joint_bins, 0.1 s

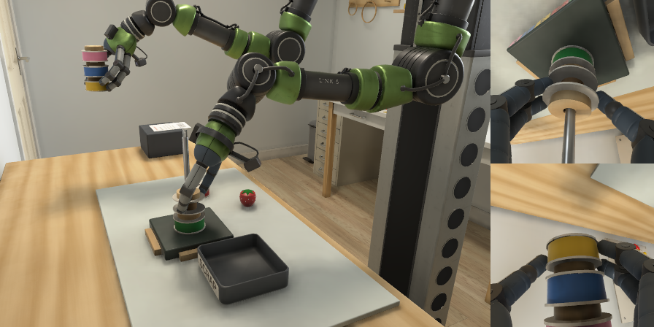R joints 7 18 96 -12 -59 -111, 728 -262 248, 58 35 -73, -52 86 0, 50, tips 0 -33 145, 12 34 147, -12 34 147. L joints -12 8 88 -31 -61 -99, 630 131 88, 35 -25 -90, 60 80 1, 44, tips 0 30 145, 12 -28 146, -12 -33 147. Torso joints 752. Base. Camera 808 758 388, -39 -85 -34, -91 42 0

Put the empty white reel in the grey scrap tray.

128 128 128 128 128 128 72 128 128 128 128 128 128 128 128 128 128 128 135 130 122 124 58 128 128 128 128 128 128 128 128 128 128 128 128 128
